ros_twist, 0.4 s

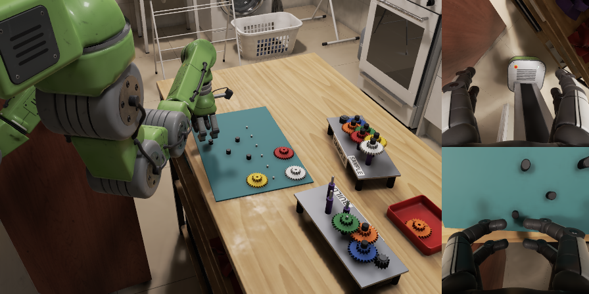R 584 -77 43, 0 0 -100, -71 -70 0, 23, tips 18 -19 131, 18 19 131, -18 19 131, -18 -20 131. L 363 139 106, 0 0 -100, 0 -100 0, 126, tips 18 74 147, 18 -74 147, -18 -74 147, -18 74 147. Base. Camera -285 -589 762, 70 37 -61, 44 -90 -4

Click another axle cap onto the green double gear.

right_twist: {linear: {x: 0.000, y: 0.001, z: -0.033}, angular: {x: 0.00, y: 0.00, z: 0.00}}
right_gripper: {position: 0.022}
right_thumb: {thumb_x: 0.000, thumb_y: 0.000, thumb_z: 0.000}
right_index: {index_x: 0.000, index_y: 0.000, index_z: 0.000}
right_middle: {middle_x: 0.000, middle_y: 0.000, middle_z: 0.000}
right_ring: {ring_x: 0.000, ring_y: 0.000, ring_z: 0.000}
left_twist: {linear: {x: 0.000, y: 0.000, z: 0.000}, angular: {x: 0.00, y: 0.00, z: 0.00}}
left_gripper: {position: 0.126}
left_thumb: {thumb_x: 0.000, thumb_y: 0.000, thumb_z: 0.000}
left_index: {index_x: 0.000, index_y: 0.000, index_z: 0.000}
left_middle: {middle_x: 0.000, middle_y: 0.000, middle_z: 0.000}
left_ring: {ring_x: 0.000, ring_y: 0.000, ring_z: 0.000}
cmd_vel: {linear: {x: 0.000, y: 0.000}, angular: {z: 0.000}}
